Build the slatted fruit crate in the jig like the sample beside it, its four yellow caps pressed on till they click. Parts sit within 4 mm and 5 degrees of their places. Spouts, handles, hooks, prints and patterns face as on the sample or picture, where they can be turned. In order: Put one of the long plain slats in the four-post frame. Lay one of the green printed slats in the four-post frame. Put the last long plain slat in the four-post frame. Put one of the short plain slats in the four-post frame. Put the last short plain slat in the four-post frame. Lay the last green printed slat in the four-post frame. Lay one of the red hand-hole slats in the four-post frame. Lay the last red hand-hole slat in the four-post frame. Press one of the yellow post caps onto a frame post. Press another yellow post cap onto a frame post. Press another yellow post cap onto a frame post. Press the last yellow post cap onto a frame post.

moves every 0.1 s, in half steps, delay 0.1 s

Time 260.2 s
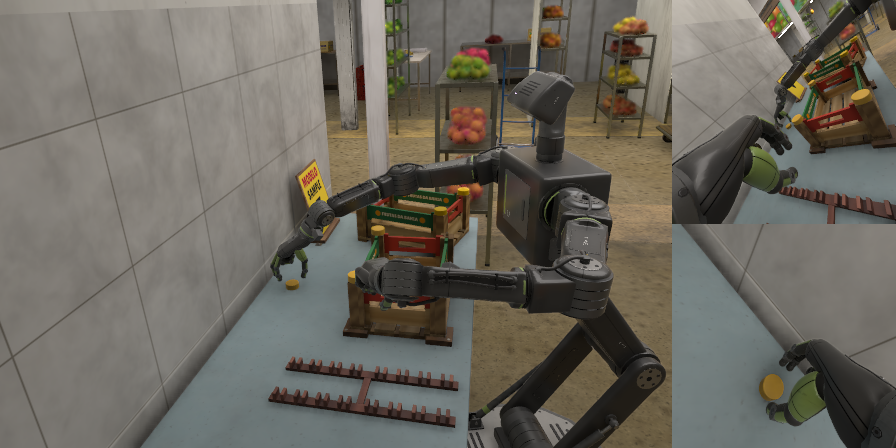C522 R451692606496600499400496491058t515510624i524583626m506583625r490540566l478539559e545632643 L513645484490592539524540412026t515474625i524433625m506433625r490460566l479461559e595616439

hold
hold
R504512500t500506500i500495500m500495500
R506526496500502500500
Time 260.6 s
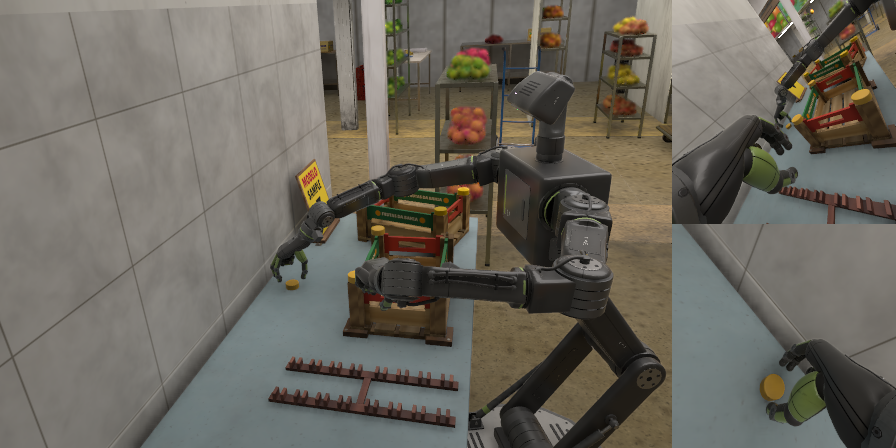C522 R451693606496600499400496491058t515510624i524583626m506583625r490540566l478539559e545632643 L513645484490592539524540412026t515474625i524433625m506433625r490460566l479461559e595616439

R506526496i500495500m500495500
R504514500t500504500i500495500m500495500
R502506502t500504500i500495500m500495500
Ri500495500m500495500
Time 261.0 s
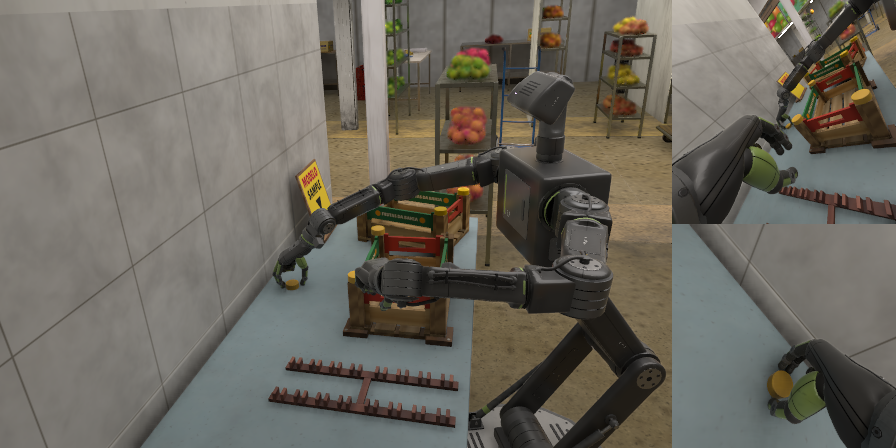C522 R451698606496600499400496492045t515517624i523576626m506576625r490540566l478539559e545635641 L513645484490592539524540412026t515474625i524433625m506433625r490460566l479461559e595616439

Rt500503500i500494500m500495500
Rt500504500i500494500m500495500
Rt500499500i500494500m500499500
Rt500501500i500499500m500499500
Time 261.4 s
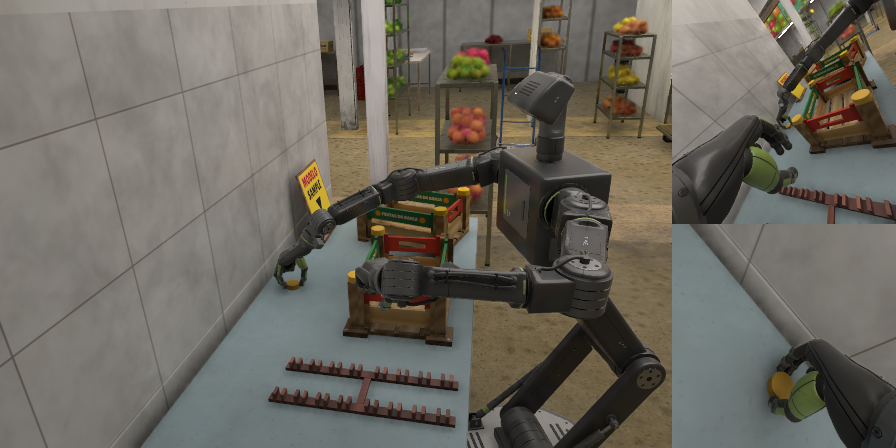C522 R451698605496600499400496492038t515519624i524570626m506572626r490540566l478539559e545635641 L513645484490592539524540412026t515474625i524433625m506433625r490460566l479461559e595616439

Rt501518497i499492498m500491497r500500499l501500499
R504498502t503533490i498486495m499485494r500500497l501500497
R504494502t502529492i498487496m499486495
R504472502t503532490i498485495m499484494r500500497
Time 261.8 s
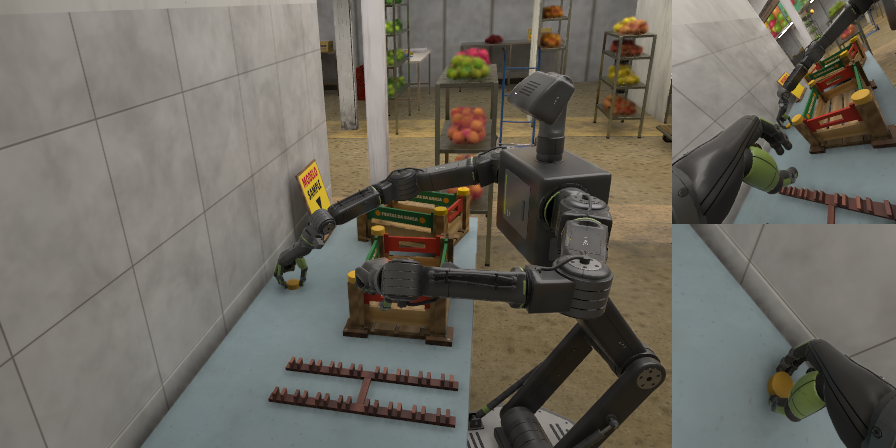C522 R451698605496600499400496492033t516521624i523568625m506571625r490540564l479539557e545635641 L513645484490592539524540412026t515474625i524433625m506433625r490460566l479461559e595616439

R502442502t502530490r500500497l501501498
R504414502l501501498
R508396502498498500500r500500497l500500498e502448522
R516390500498494500500r500501497l500500498e502446524
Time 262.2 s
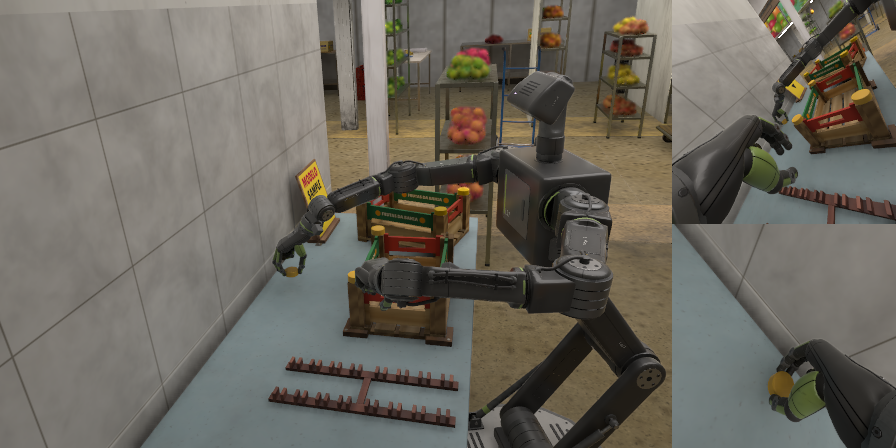C522 R451684606496600499400496492033t516522624i523568625m505571625r490540561l479540555e545630644 L513645484490592539524540412026t515474625i524433625m506433625r490460566l479461559e595616439

R528394500500488500500e510454532
R544400501500480500500t502532489i498484495m500483494r500501498l500501498e515458544
R558410503500472500500t502537486i498482494m500481492r500501498e521462550
R572428501500466498500t503540483i498480493m500479491l500501498
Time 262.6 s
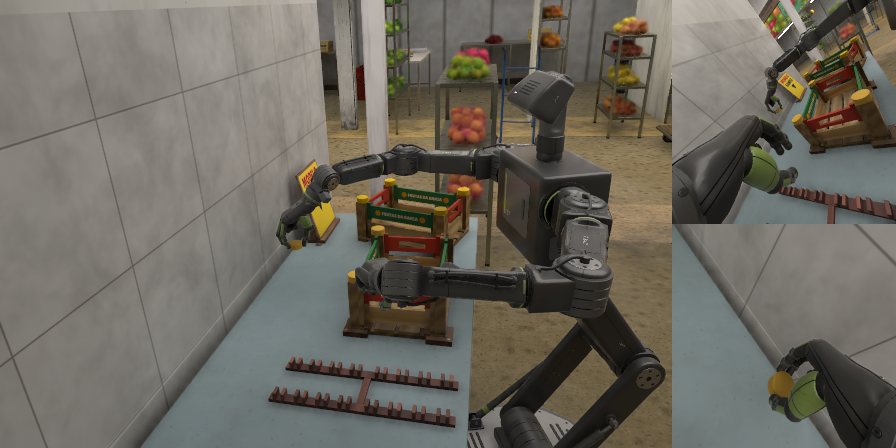C522 R458662605495600498402495480033t516522624i523568625m506571625r490541558l479541552e547619653 L513645484491592539524540412026t515474625i524433625m506433625r490460566l479461559e595616439

R580444499500462498500t503542482i498479493m500478491r500501499
R582460499500462500500t504542482r500501499l500501499
R582474499500462500500
R582484499498462498500
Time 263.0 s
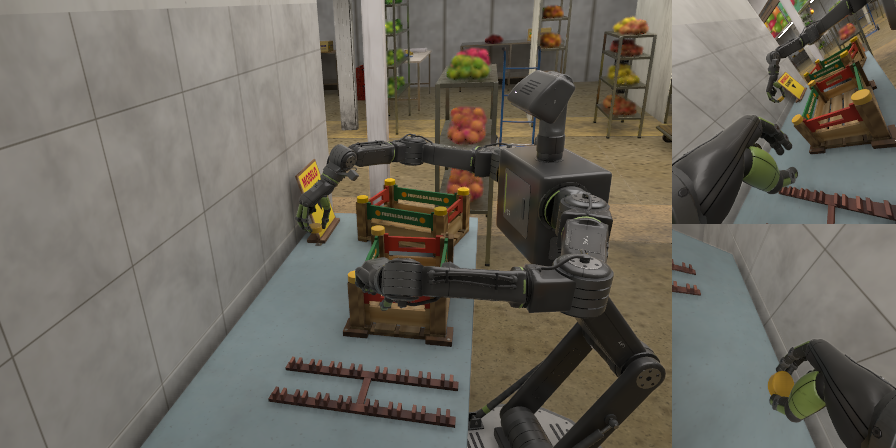C522 R475650605495600498411495454032t515522624i524568625m507571625r490542556l478542551e555615666 L513645484490592539524540412026t515474625i524433625m506433625r490460566l479461559e595616439

R582492499498460498500
R582496499500460498500e533502536
R582498499500462498500
R580498499498462498500
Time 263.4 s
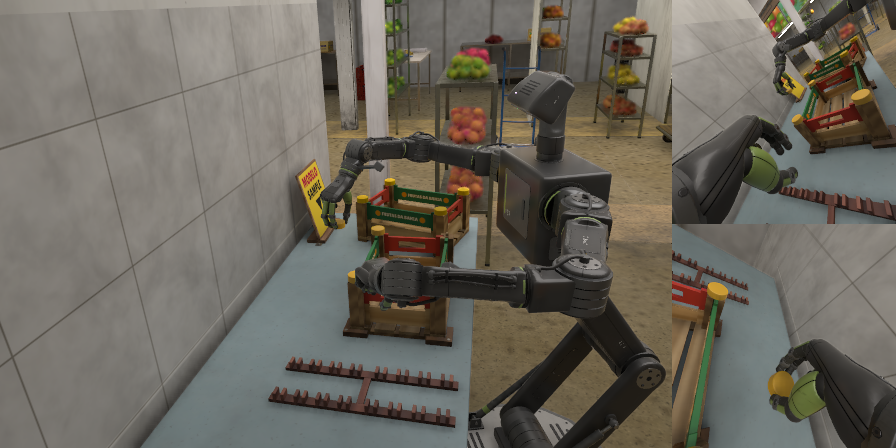C522 R493649605497600497429495430032t515522624i524568625m507571625r490542556l478542551e563615676 L513645484491592539524540411026t515474625i524433625m506433625r490460566l479461559e595616439

R580500499498460498500
R582502499500460498500
R582500499500462500500
R580500497500462500500
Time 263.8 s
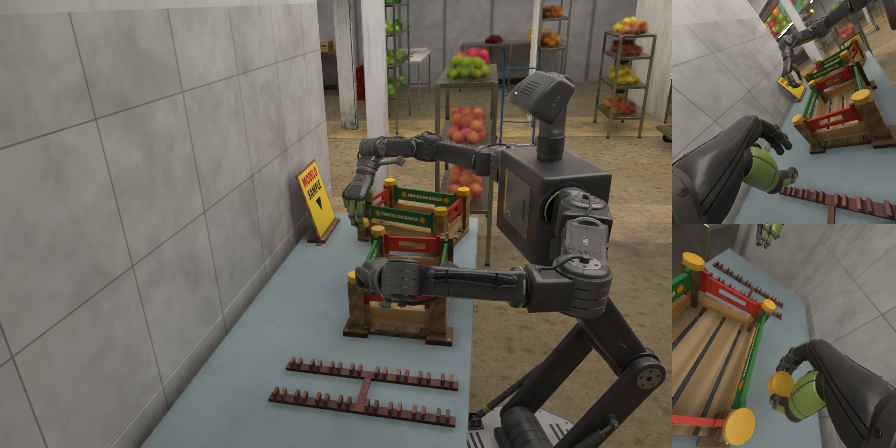C522 R511649604498600496453496412032t515522624i524568625m507571625r490542556l478542551e570617682 L513645484490592539524540411026t515474625i524433625m506433625r490460566l479461559e595616439

R580500497500462498500e522502518
R580498499498462498500e522500516
R580498499498462498500e522502516
R582500499500462498500e520504512
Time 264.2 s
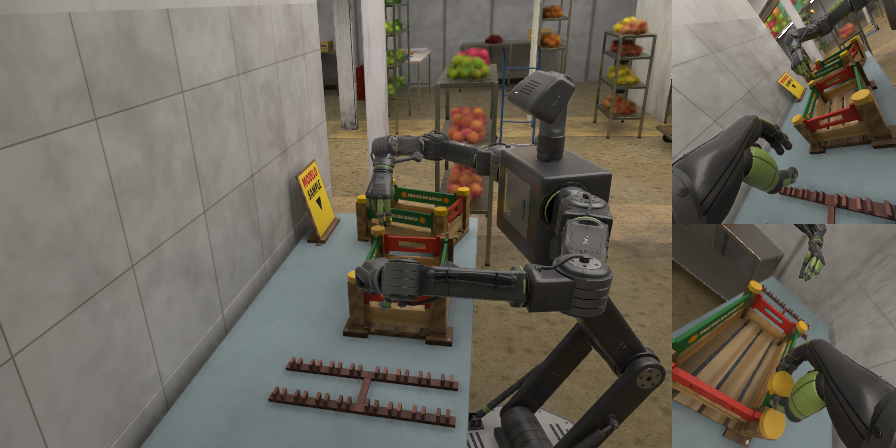C522 R528648604499600495480495402032t515522624i524568625m507571625r490542556l478542551e576618687 L513645484490592539524540412026t515474625i524433625m506433625r490460566l479461559e595616439

R580498499500460500500e516502510
R578498499500462500500
R580498499500462498500
R580500501500462498500
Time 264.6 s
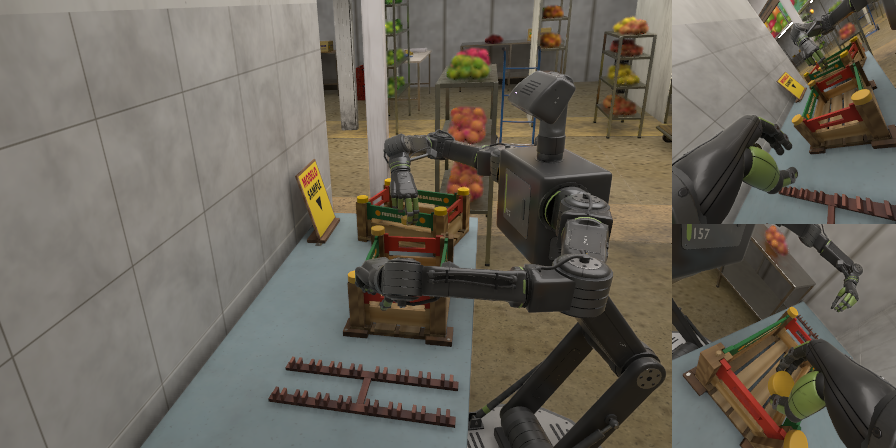C522 R546649603500600496509496401032t515522624i524568625m507571625r490542556l478542551e581619689 L513645484490592539524540411026t515474625i524433625m506433625r490460566l479461559e595616439

R578502499500462498500
R574504499500464498500t505539484i497481494m498479492r499501499
R570508499500468500500t505535487i497483495m498481493
R560514499500472500500t504531490i497485496m499483494
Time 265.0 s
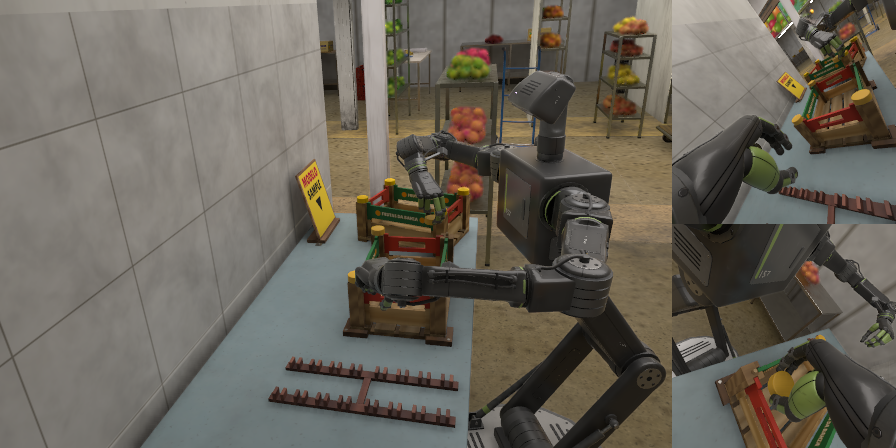C522 R563649603501600496537496407032t515522624i524568625m506571625r490543556l478542551e583619691 L513645484490592539524540411026t515474625i524433625m506433625r490460566l479461559e595616439

R548520501500476498500t503530490m500484494
R530518500498486498500t501530490
R514516500e504500500
R506510502500498500500e502494500
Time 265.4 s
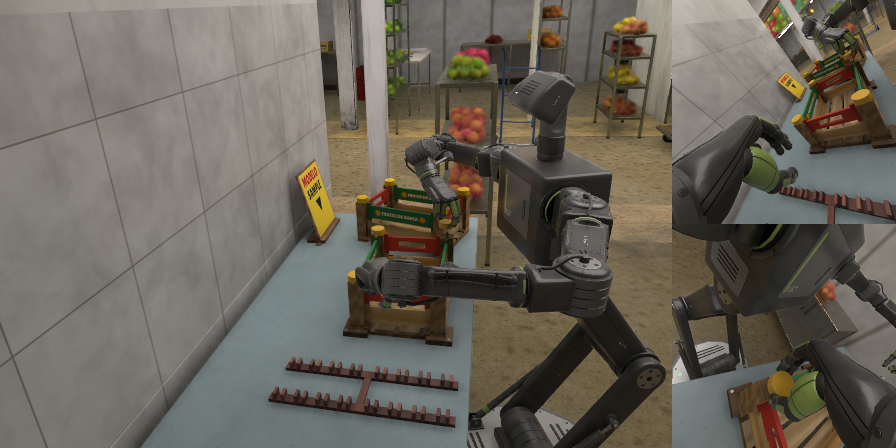C522 R571654603502600496550495413033t517522624i523569625m506571625r490543555l478542551e584621691 L513645484490592539524540411026t515474625i524433625m506433625r490460566l479461559e595616439

R502504502e500498500
hold
hold
hold
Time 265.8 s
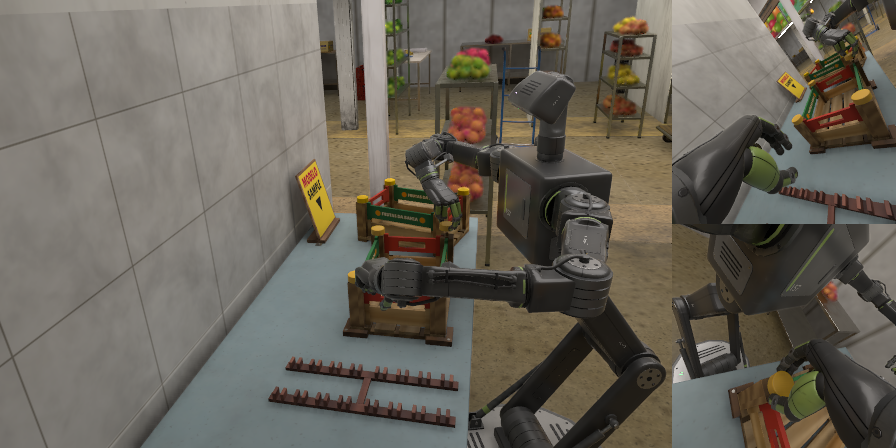C522 R571655603502600496550495414033t517522624i523569625m506571625r490543555l478542551e584620691 L513645484491592539524540411026t515474625i524433625m506433625r490460566l479461559e595616439

hold
Rt500530490
R502500500
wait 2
R502498500
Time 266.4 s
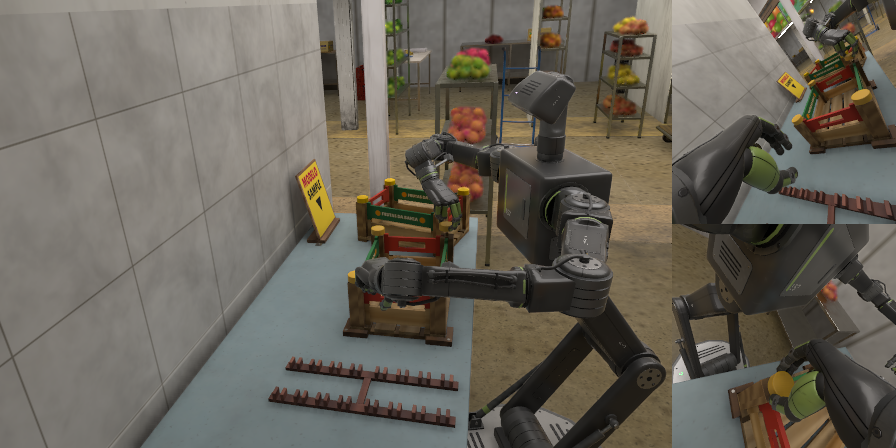C522 R571655603502600496550495414033t516522624i523568625m506571625r490543555l478542551e584620691 L513645484490592539524540411026t515474625i524433625m506433625r490460566l479461559e595616439

hold
hold
R504504498502500500500
R506512496504500500500t500530490i499485495
R506512498
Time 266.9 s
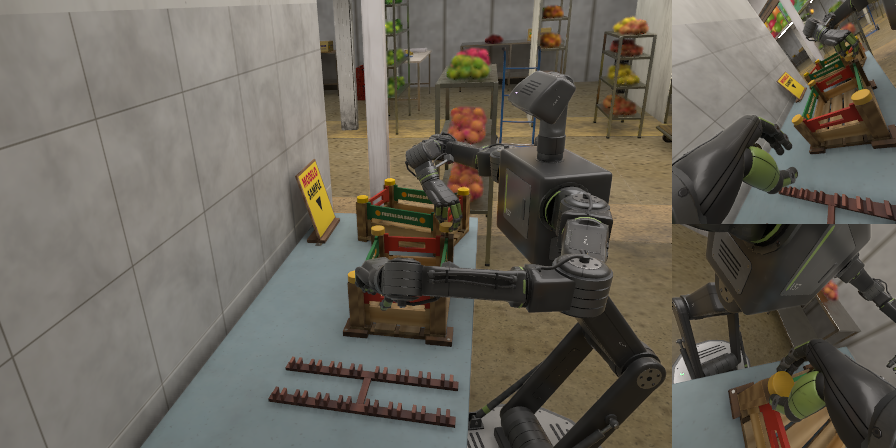C522 R572656602502600497550496414033t516522624i523568625m506571625r490543555l478542551e583621691 L513645484490592539524540411026t515474625i524433625m506433625r490460566l479461559e595616439

R504508500
R502508502
R502510502
R502508502
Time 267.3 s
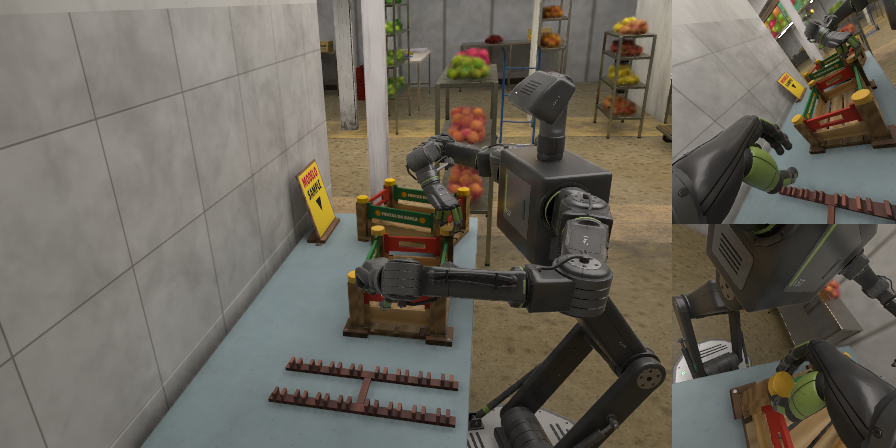C522 R572659602503600498550497414033t514522624i524567625m506571625r490543555l478542551e583621691 L513645484490592539524540411026t515474625i524433625m506433625r490460566l479461559e595616439

R502504500
R502502500
hold
hold
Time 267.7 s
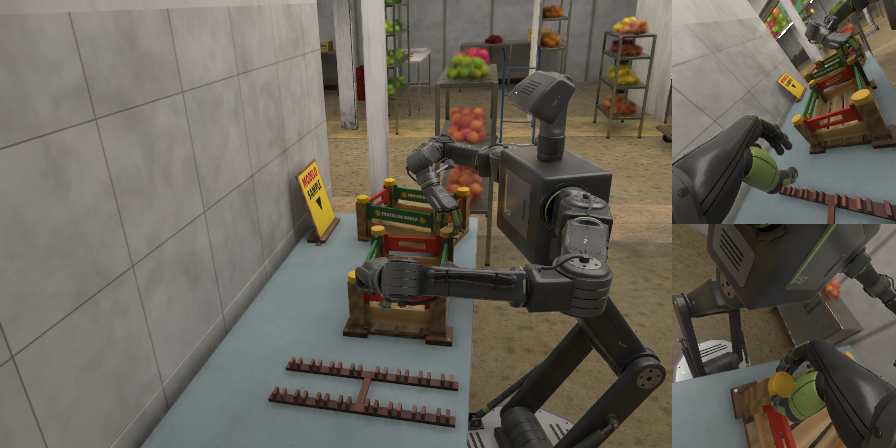C522 R572660602503600498550497414033t514521624i524567625m506571625r490543555l478542551e583622691 L513645484490592539524540411026t515474625i524433625m506433625r490460566l479461559e595616439

hold
R502504500t504531490
R502512500
R502522500
R502534502t504535487i497485495m500483494
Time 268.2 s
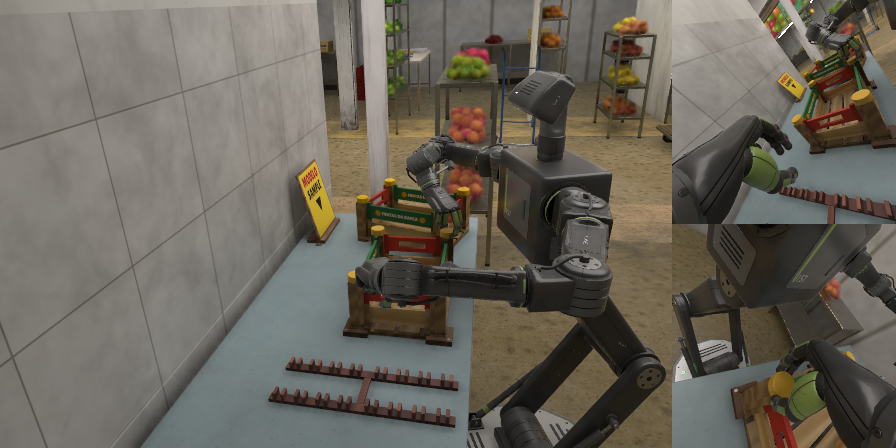C522 R572661602502600498550497414032t514521624i524567625m506570625r490543555l478542551e583622691 L513645484490592539524540411026t515474625i524433625m506433625r490460566l479461559e595616439

R502534502t505540485i497482494m499482493
R502532502t505544482i497481494m499481493
R498500502500500500500
hold
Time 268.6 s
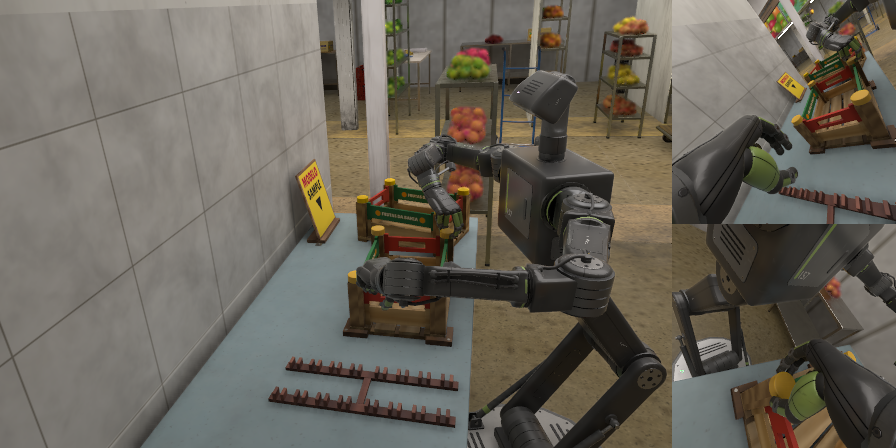C522 R572661602501600498550497414032t514520624i523565624m506569623r490543555l478542551e584623691 L514645484490592539524540412026t515474625i524433625m506433625r490460566l479461559e594616439

R498504500498500498500i498480493m500480492
hold
hold
R502502502
R504500502
